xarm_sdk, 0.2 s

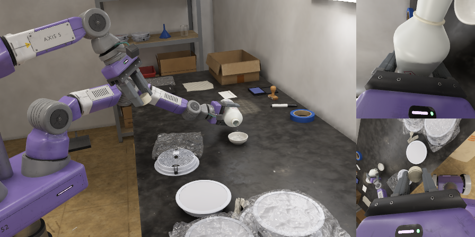R 421 225 400, 30 30 -91, 9 -95 -29, 35. L 343 886 80, 47 83 -31, -26 -21 -94, 80. Camera 1027 -397 699, -57 72 -40, 80 59 -8
right.set_servo_cartesian([420.7, 224.8, 400.1, -162.3, -18.0, -0.4])
right.set_gripper_position(317)
left.set_servo_cartesian([342.8, 885.7, 79.5, -108.2, 6.6, -31.7])
left.set_gripper_position(724)

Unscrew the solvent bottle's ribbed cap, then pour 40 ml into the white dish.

right.set_servo_cartesian([420.6, 224.4, 400.2, -162.2, -18.0, -0.4])
right.set_gripper_position(231)
left.set_servo_cartesian([343.8, 885.4, 80.5, -108.3, 7.1, -32.3])
left.set_gripper_position(665)
